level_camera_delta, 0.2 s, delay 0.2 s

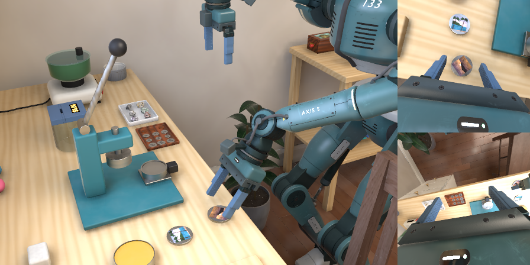R 41 408 1134, 0 100 0, 39 0 -92, 110. L 32 644 798, -52 82 -22, -39 0 92, 77. Camera 1444, -1 50 87, 100 3 0

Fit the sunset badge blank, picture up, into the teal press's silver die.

R500500500 L500516500
